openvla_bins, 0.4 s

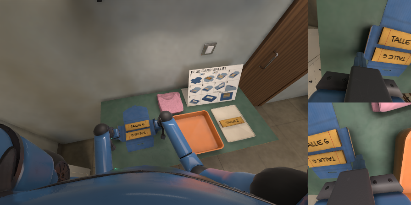R 35 185 884, -13 46 88, 97 -11 20, 0. L -256 240 849, 8 42 90, 97 -26 4, 0. Base. Camera 889, 0 -54 -84

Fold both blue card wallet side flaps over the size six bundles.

107 129 123 103 107 133 1 149 121 128 115 156 118 0 128 128 128
